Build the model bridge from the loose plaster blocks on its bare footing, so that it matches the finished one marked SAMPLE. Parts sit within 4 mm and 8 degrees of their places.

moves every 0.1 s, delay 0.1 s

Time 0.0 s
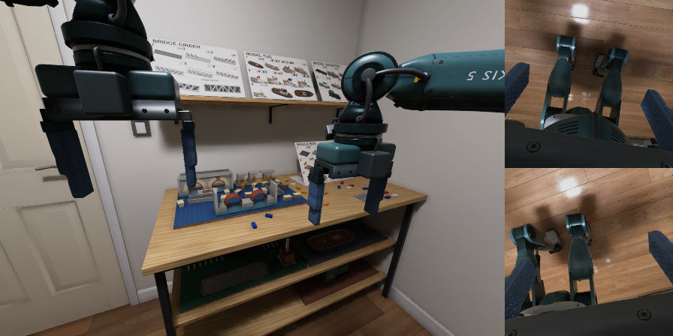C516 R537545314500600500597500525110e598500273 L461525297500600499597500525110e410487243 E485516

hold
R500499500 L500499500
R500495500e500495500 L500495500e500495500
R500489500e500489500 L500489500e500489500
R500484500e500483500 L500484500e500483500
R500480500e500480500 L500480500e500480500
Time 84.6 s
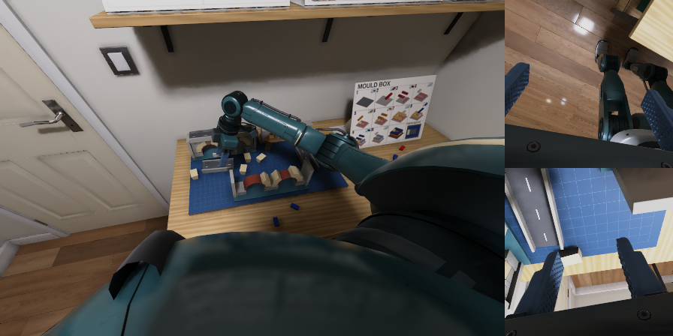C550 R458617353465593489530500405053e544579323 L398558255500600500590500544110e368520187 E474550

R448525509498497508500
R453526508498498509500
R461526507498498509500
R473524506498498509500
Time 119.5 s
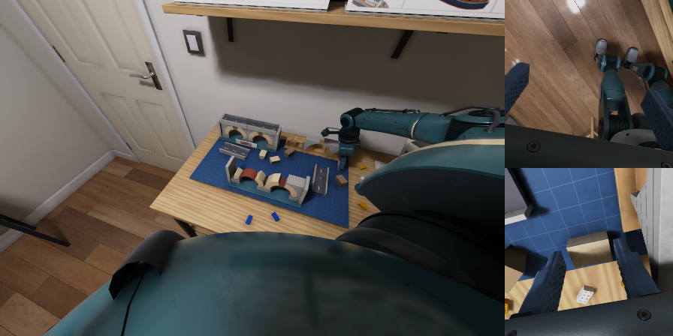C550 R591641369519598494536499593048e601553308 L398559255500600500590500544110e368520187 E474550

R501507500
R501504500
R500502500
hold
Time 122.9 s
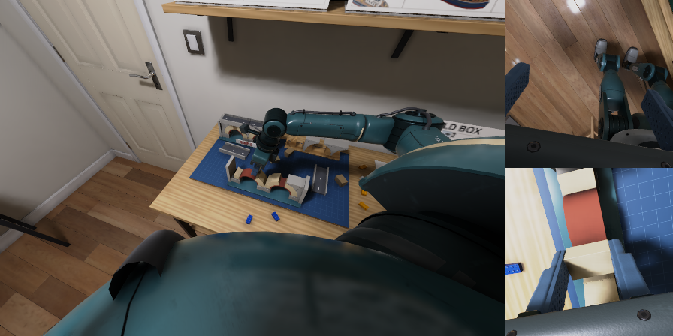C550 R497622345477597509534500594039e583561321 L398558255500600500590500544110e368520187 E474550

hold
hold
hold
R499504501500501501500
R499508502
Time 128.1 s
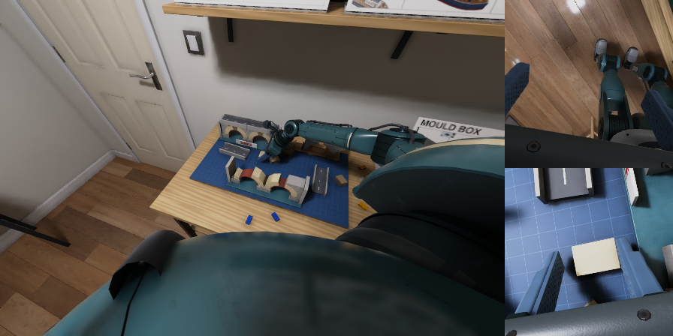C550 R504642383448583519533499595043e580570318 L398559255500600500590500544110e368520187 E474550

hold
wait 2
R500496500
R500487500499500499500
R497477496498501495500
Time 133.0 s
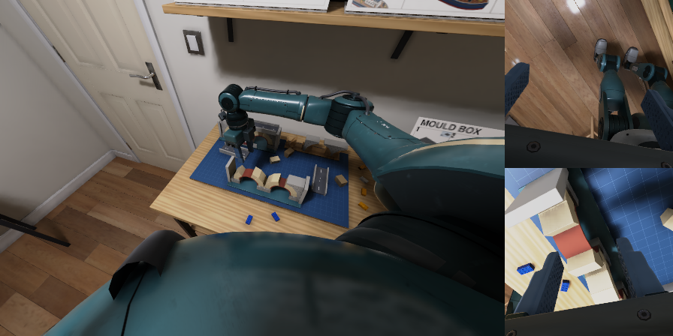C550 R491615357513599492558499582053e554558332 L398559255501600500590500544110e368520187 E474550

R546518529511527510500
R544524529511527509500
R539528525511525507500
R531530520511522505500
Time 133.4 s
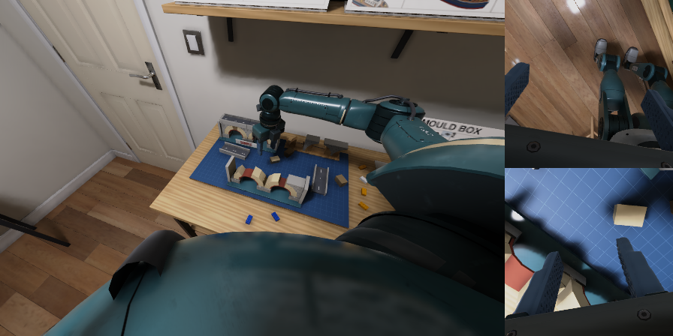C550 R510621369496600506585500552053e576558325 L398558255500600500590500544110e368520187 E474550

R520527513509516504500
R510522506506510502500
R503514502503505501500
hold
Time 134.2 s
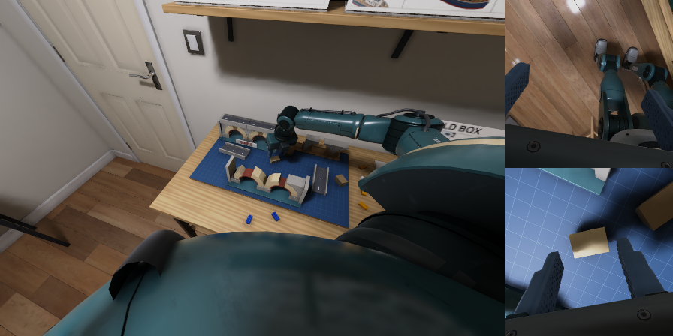C550 R520634376493598521596501528053e583562320 L398558255500600500590500544110e368520187 E474550

R499517501
R499517502
R500515501
R500511501
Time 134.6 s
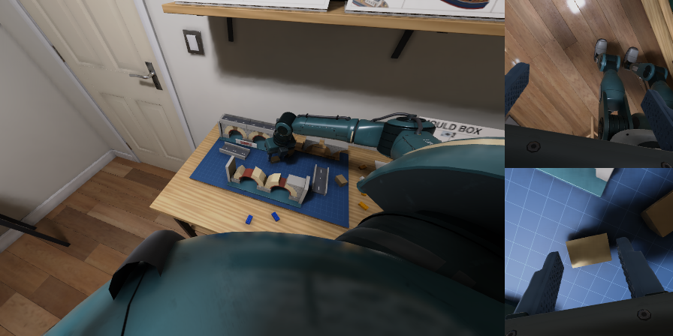C550 R519641376494597521596500528053e580565320 L398558255500600500590500544110e368520187 E474550

R500506501
R500504500
hold
hold
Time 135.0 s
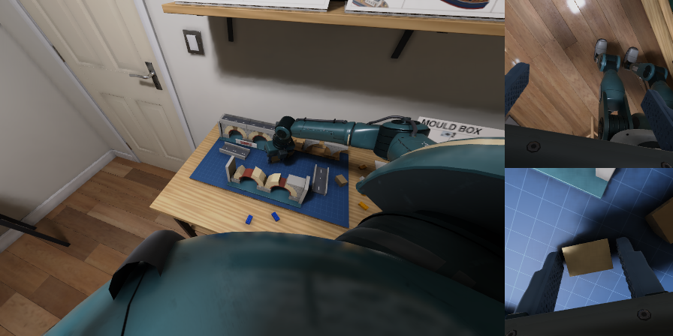C550 R519644376493597521596500528053e580566320 L398558255500600500590500544110e368520187 E474550

hold
R500500500500500500482
hold
hold
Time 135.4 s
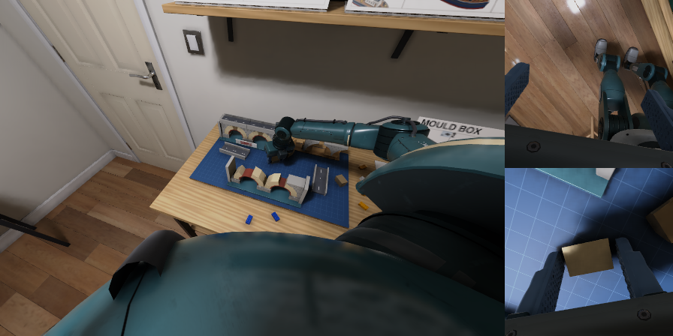C550 R519644376493597521596500528047e580566320 L398558255500600500590500544110e368520187 E474550

hold
hold
hold
R499494500e500494502
R499484500499499500500
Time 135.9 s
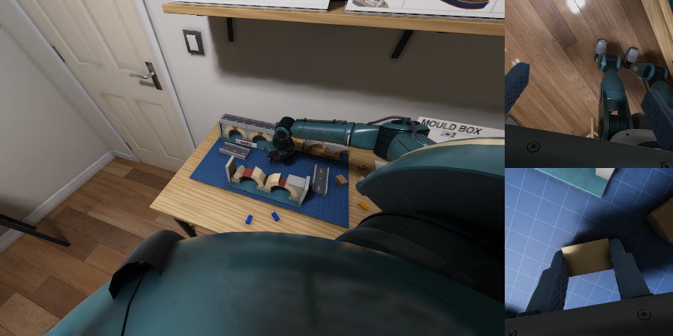C550 R519643376494597521596500528039e580565321 L398559255500600500590500544110e368520187 E474550

R495472496497493499500
R488464489493486497500
R478459481491480496500
R469461474489476495500
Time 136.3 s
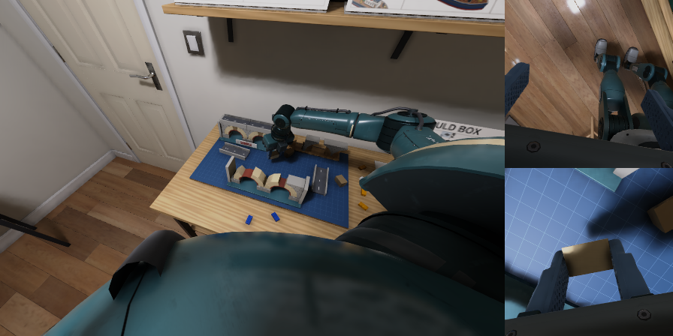C550 R516631373494599514591500541039e580562322 L398559255500600500590500544110e368520187 E474550

R464467470489474493500
R461473468490473492500
R462481468491473491500e460494516
R463489469491473490500
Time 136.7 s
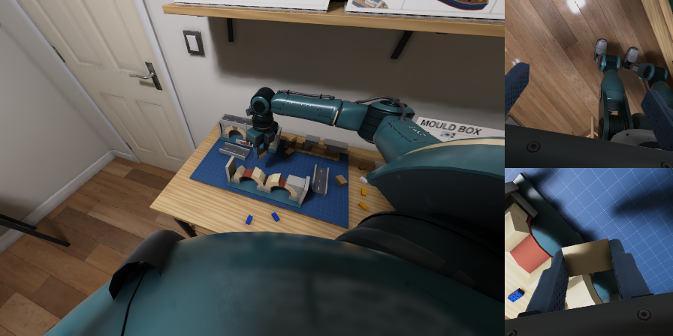C550 R498617358504600497565499576039e566558329 L398559255500600500590500544110e368520187 E474550

R468498473493476490500
R475508478495479491500
R483515486496484493500
R491518493498490496500
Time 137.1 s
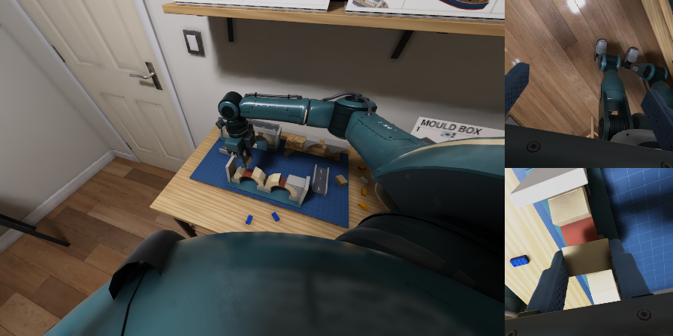C550 R488618349518598493540499592039e552558332 L398559255500600500590500544110e368520187 E474550

R497514498499496498500
hold
hold
hold
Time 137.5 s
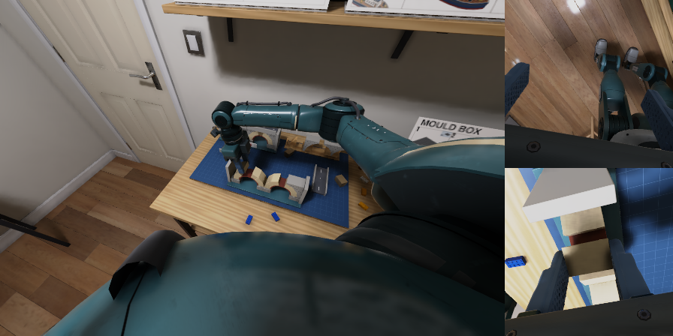C550 R486623348521597492535500594039e547561332 L398559255500600500590500544110e368520187 E474550

R501505500501499501500
R502509500
R502510499
R501507500
R500505500
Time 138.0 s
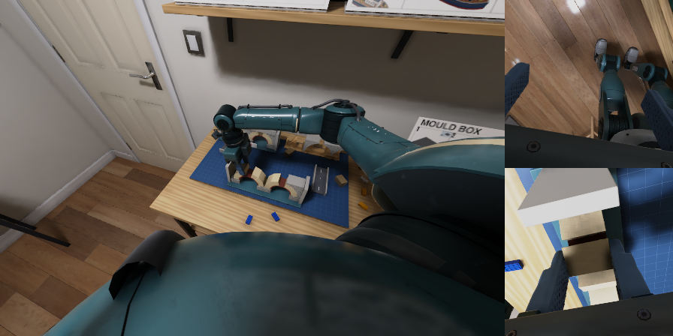C550 R487626348520598493534499594039e548562331 L398559255500600500590500544110e368520187 E474550

R500503500
R500502500
hold
R500500500500499500500
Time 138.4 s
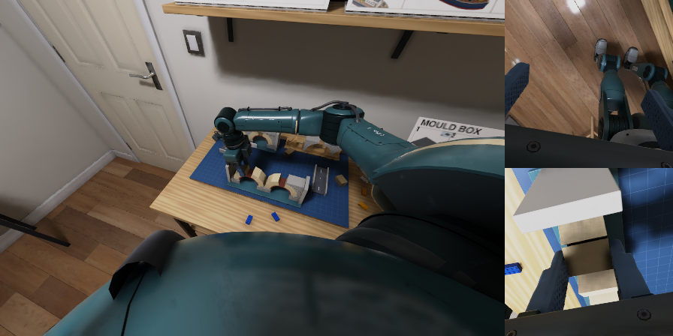C550 R487627348520598494534499594039e548563331 L398559255500600500590500544110e368520187 E474550

hold
hold
hold
R500500500500500500514
hold
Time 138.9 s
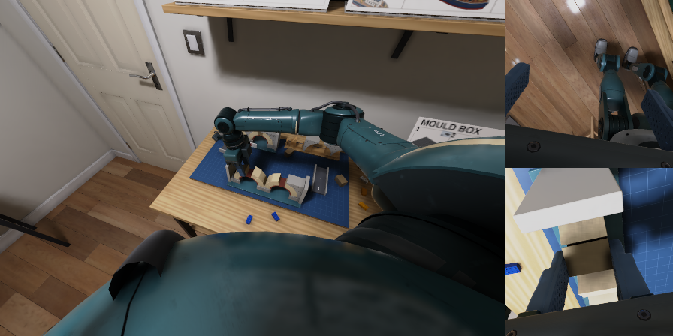C550 R487627348521598494533499594039e548563331 L398559255500600500590500544110e368520187 E474550

hold
hold
R500498500
R500489500
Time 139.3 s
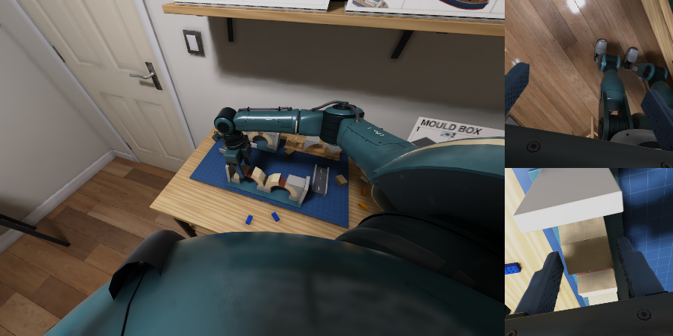C550 R487627348521598494533499594053e548562331 L398559255500600500590500544110e368520187 E474550

R500477501
R503463503e506481505
R507454507500500501500
R518456518
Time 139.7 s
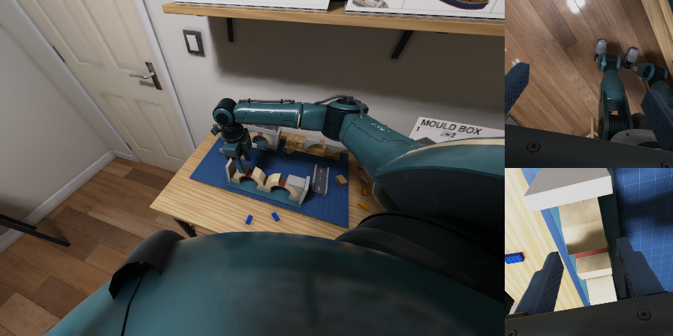C550 R488618349520598494533499594053e549558332 L398559255500600500590500544110e368520187 E474550

R530466530501500502500
R539481538501501503500
R544493542501501503500
R547500541501500503500
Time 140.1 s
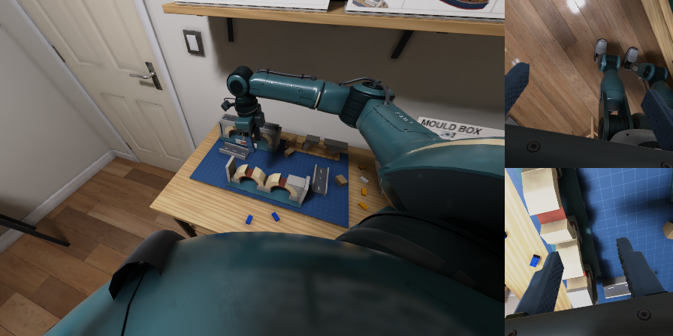C550 R501603363517599495534499594053e562550332 L398559255500600500590500544110e368520187 E474550

R549501539501500504500e528493493
R552500535501500504500
R554499531502500504500
R556500525502500504500
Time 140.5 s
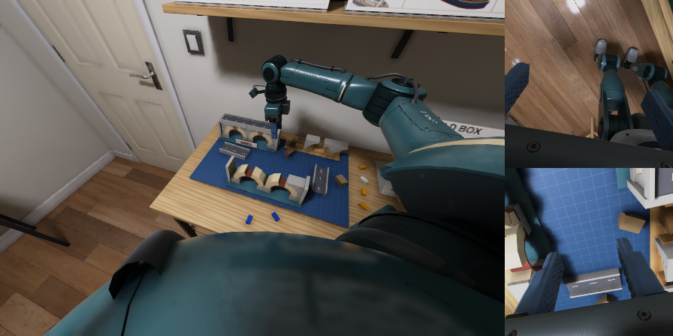C550 R523603379511599496534500594053e574548328 L398558255500600500590500544110e368520187 E474550

R559501521502500504500
R560501515502500504500
R561501510502501504500
R561504505502501503500
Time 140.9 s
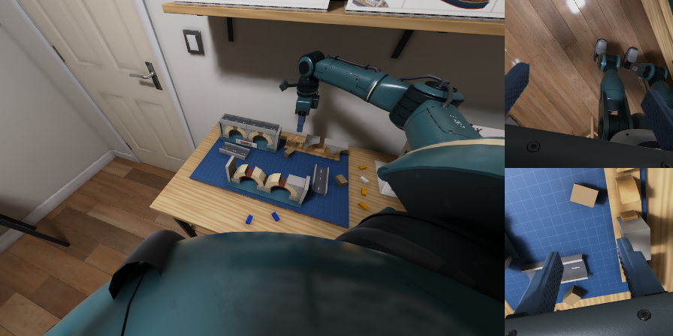C550 R549603387505600499534499594053e586547322 L398558255500600500590500544110e368520187 E474550

R561507502501500503500e526495481
R560512500501500503500e523496481
R557518498501500502500e518499485
R546526497501500501500
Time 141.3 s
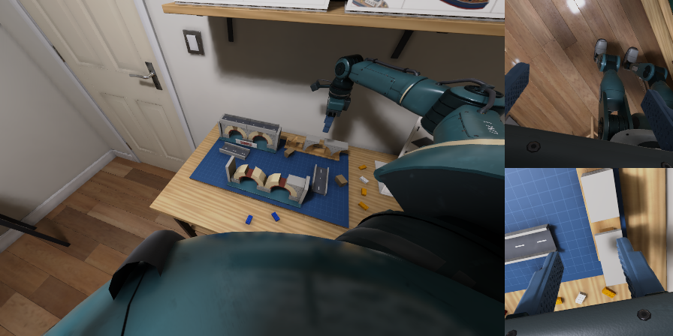C550 R575608388501600501534499594053e596546314 L398559255500600500590500544110e368520187 E474550

R532530498
R517527499
R506520500500500500500
R501511500
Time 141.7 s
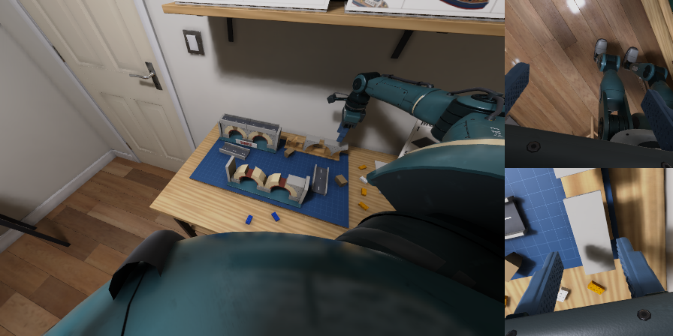C550 R587618387500600501534499594053e597548313 L398559255500600500590500544110e368520187 E474550

hold
hold
hold
R500507501
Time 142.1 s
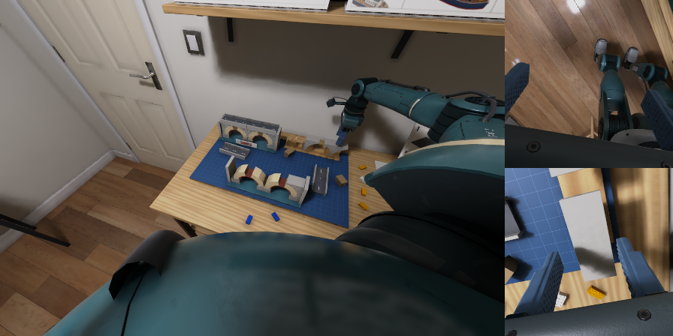C550 R587621387500600501534499594053e597549313 L398559255500600500590500544110e368520187 E474550

R500514502
R500519502
R500519502
R500516501
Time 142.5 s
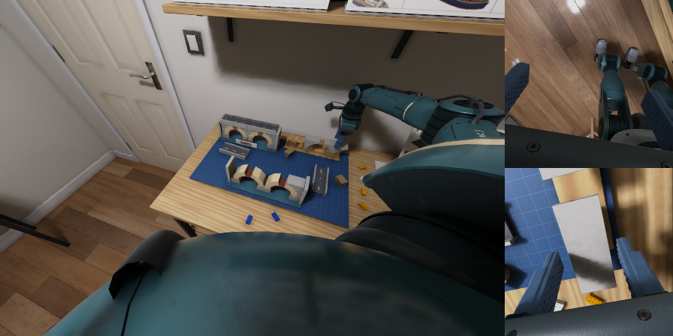C550 R587628388500600501534499594053e594552315 L398559255500600500590500544110e368520187 E474550

R500511501
R500507500
R500505500
hold
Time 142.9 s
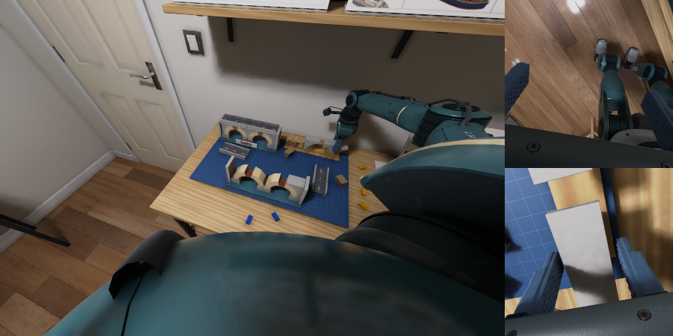C550 R587632388500600501534499594053e593554315 L398559255500600500590500544110e368520187 E474550

hold
R500500500
hold
R500500500500500500480
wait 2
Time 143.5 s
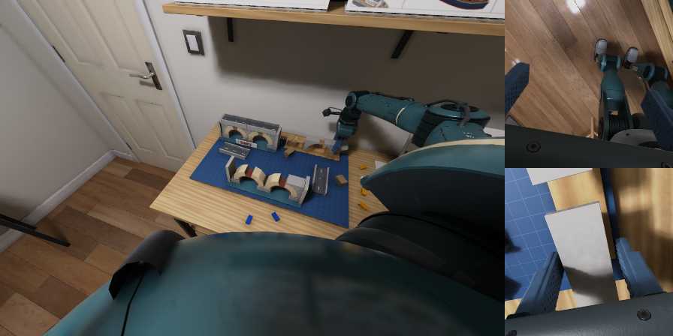C550 R587632388500600501534499594043e593554315 L398559255500600500590500544110e368520187 E474550

hold
R500498500
R500489500500500500492
R499477499
